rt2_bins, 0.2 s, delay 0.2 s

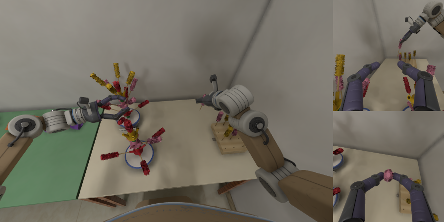R 498 -227 367, 75 -5 -66, 5 -99 13, 15, tips 0 -16 145, 0 15 146. L 478 131 386, 35 -93 -7, -93 -34 -13, 41, tips 0 29 146, 0 -28 146. Base. Head -6 49. Camera 93 -7 764, 66 -7 -75, -10 -99 0

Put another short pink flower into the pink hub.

0 129 163 134 125 126 149 255 128 128 128 128 128 128 134 93 119 138 113 116 172 128 128 128 128 128 128 128 128 128 128 128
